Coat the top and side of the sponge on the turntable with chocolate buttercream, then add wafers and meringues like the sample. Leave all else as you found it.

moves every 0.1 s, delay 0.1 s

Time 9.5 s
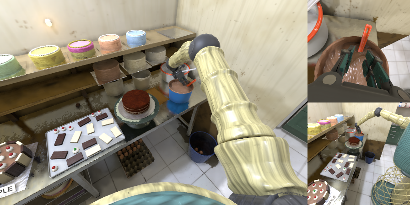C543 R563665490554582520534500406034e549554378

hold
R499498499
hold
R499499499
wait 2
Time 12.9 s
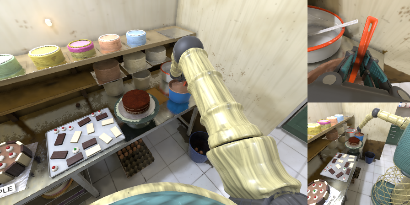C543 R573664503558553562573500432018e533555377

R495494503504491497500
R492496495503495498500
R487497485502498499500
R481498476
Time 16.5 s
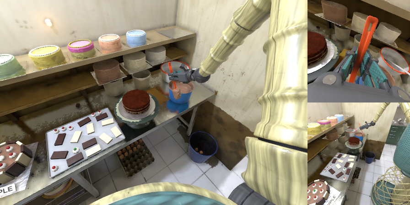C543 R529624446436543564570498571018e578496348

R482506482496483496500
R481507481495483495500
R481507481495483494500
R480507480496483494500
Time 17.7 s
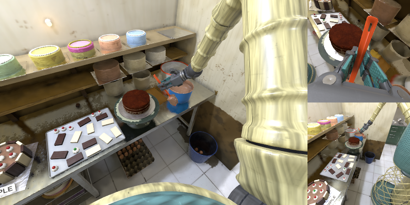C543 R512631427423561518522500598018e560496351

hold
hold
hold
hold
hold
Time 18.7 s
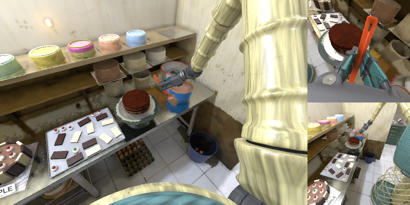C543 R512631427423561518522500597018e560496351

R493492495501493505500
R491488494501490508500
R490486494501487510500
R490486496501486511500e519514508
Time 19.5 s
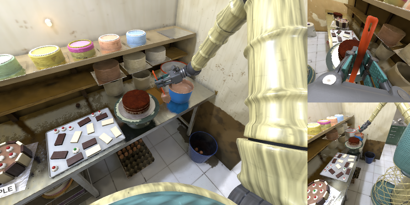C543 R506623424409541494493500600018e568504356

R493490504498487512500
R493491507497487512500
R493491509497487512500
R493492510497487511500
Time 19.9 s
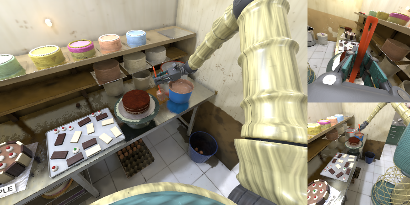C543 R503618426407524473472500596018e570515363

R492493511496488511500
R493494511496490510500
R494496509496492508500
R496497506497494505500
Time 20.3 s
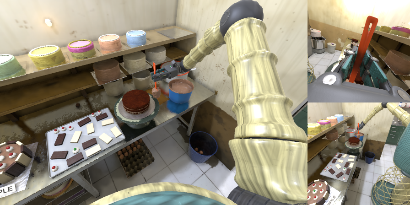C543 R500615431411508455455499589018e568529370

R497498503
R498498500500499501500
hold
hold
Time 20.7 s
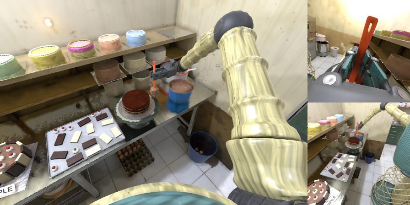C543 R499614433414502450450499586018e566535372

hold
R495510498
R490518496e497512504
R484519497
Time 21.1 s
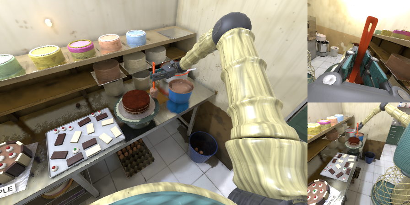C543 R498617432414502450450499586018e565536373

R483514498500501500500
R483508498
R486501497500502500500
R494498493500506500500
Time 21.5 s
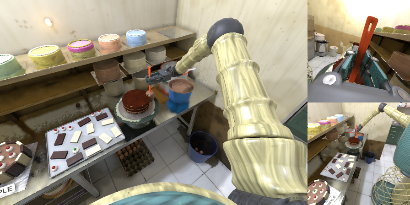C543 R491623431413502450450499587018e562540374

R503499488500510500500
R508499483500514500500
R508498480501516500500
R505498480500517499500e530473484
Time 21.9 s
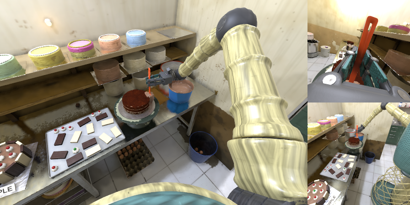C543 R492623426406501466466499594018e568533371

R503499482500517499500
R502499484500517499500
R500499484500517500500
R499499484500517500500
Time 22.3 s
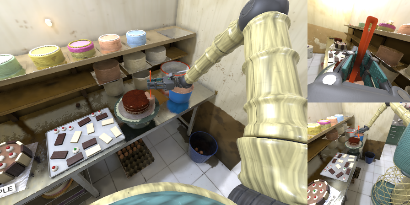C543 R493622419400501492492499600018e580523365

R498500485500518500500
R497499486500518499500
R496499487500517499500e522496490
R497500489500514500500
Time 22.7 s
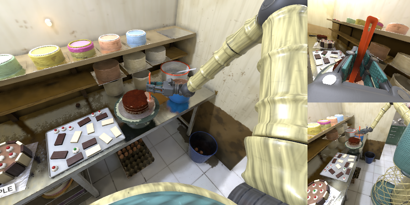C543 R492622412402502519519499598018e590518359

R498498493500512500500
R498491496499508500500
R498482498
R499470498
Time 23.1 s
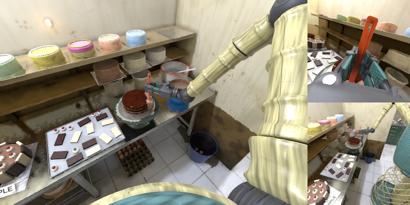C543 R491620410406502534534500594018e596517356

R499461499
R499456500501500500500
R496458501
R487467506500501500500
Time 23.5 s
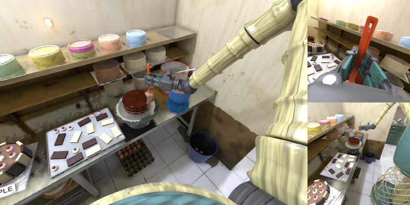C543 R491604410406502534534499594018e598506348

R476478513500502500500
R465490521500504500500
R457496525500505500500
R454499526500505500500
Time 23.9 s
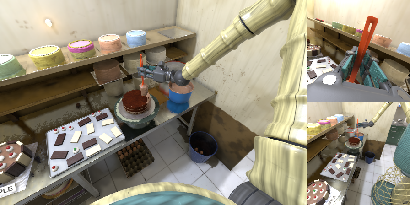C543 R479595416407502538538499593018e592500346

R453499526500505500500
R454498526500505500500
R454498525500505500500
R454499525501505500500
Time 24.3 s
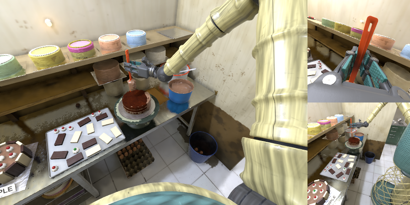C543 R459595428410502544544500590018e574502354

R455499525501505500500
R464499520500504500500
R475499513500503500500
R488499506500502500500
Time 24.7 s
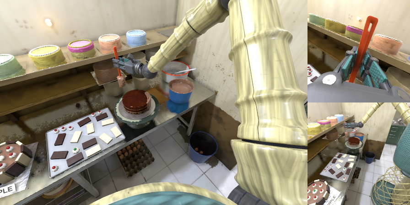C543 R442594437413502549549499587018e557505358

hold
hold
R502513499
R502528498
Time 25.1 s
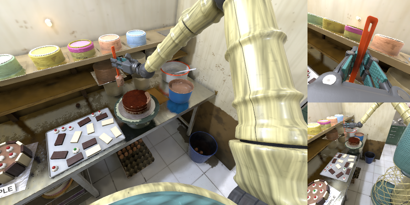C543 R440595438413502550550500587018e553506358

R503542498
R504549498
R505545495501500501500
R505535492
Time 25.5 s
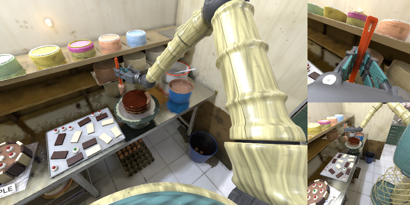C543 R442614437413501550550500587018e551516364

R507522487
R509511484e508505502
R509503488500502499500
R507500496499504500500
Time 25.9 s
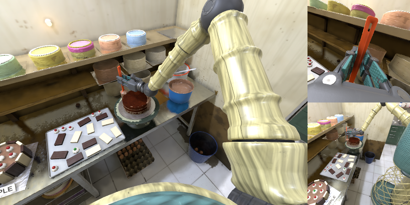C543 R445622432414501551551499586018e551522368

R508499506500508500500
R511500514500513500500
R513500516500517500500
R514499514500518500500
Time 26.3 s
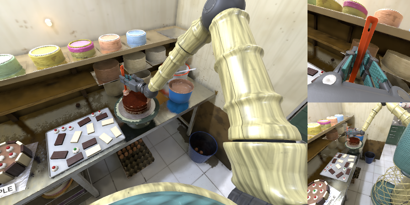C543 R450622436422501563563500578018e552521367

R514499512500519500500
R513499509500519500500
R513499508500519500500
R513499507500519500500
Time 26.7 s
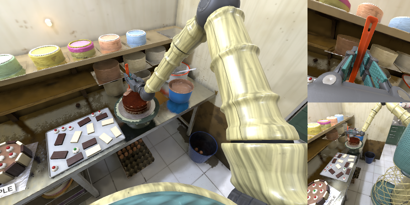C543 R456622441442501581581500558018e547520367

R513499506501519500500
R513499504501518500500
R511499503500517500500
R509498502500516500500e490504501
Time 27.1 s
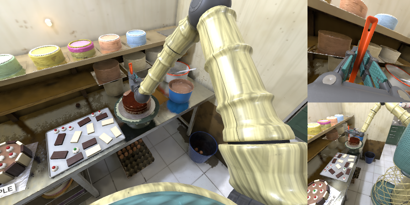C543 R462622444466501594594500534017e541520366

R506494500500511500500e495501500
R503488500500506500500
R500474500
R499462499
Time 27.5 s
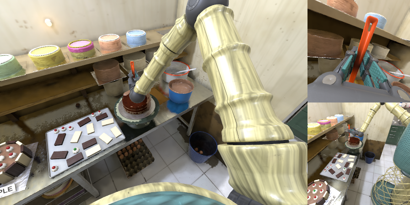C543 R464619444479501598598500521017e538519365

R500455499
R502456500
R508465504500501500500
R517476508499501500500e521485490
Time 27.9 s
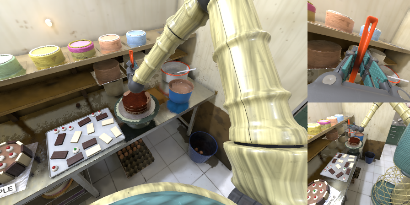C543 R465599445479502598598500521017e544504357

R531490513498502499500e528493495
R542501518497502499500
R548505521497502499500
R549507522496502498500
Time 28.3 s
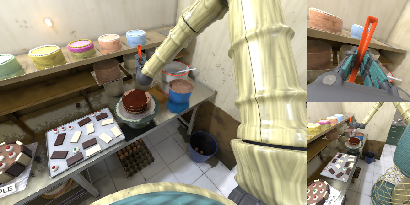C543 R479597451482505598598499518017e554502356

R549509522496502498500
R548509522496503498500e532504499
R547509523495503499500
R548510524494503499500
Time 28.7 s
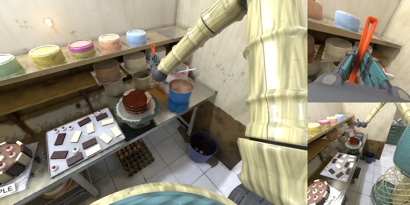C543 R501601461486511598599497515017e567503355

R547511524494502499500
R546511525495502499500
R545513525494503500500e523510501
R546514525494503500500e522511501
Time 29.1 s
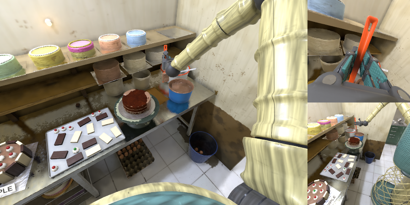C543 R521606473489520597599497512017e579506355

R545514526494502500500e519511502
R544515526493502500500e517512503
R544516526493503500500e514514504
R541518525493503500500e511516505
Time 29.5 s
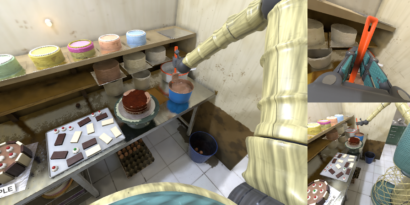C543 R541614485492529595600498508017e587511356

R537525523493502500500e508519508
R532533518493502500500e505523511
R520544509494501500500e503528513
R507551500495501500500e499530515
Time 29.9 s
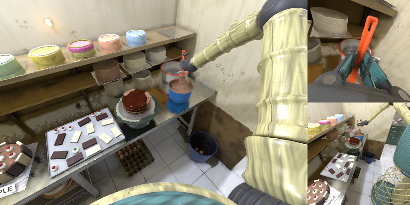C543 R556626495495539592600499506017e591520360

R501554495496500500500e497531515
R498552494496500500500e497531514
R499549494496500500500
R500543496497500500500
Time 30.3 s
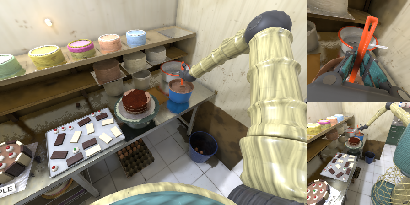C543 R557650494496545589600500505017e591534366

R499530505
R498516515499500499500
R497505528
R496500536
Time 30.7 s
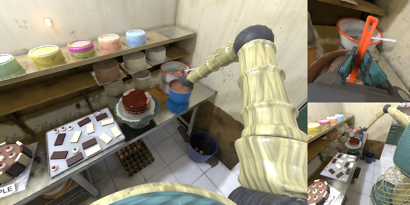C543 R557662498496548588600499505018e587545371

R497498530
R498498519
R500497508
hold
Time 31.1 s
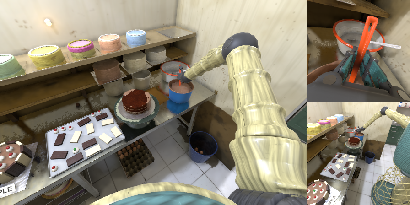C543 R556662510496548588600499505018e580551374

hold
hold
hold
hold
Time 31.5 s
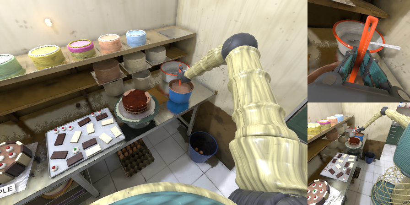C543 R556661510496547588600499505018e580552374

R500499495
R500499490
R501499480500499500500
R501498471
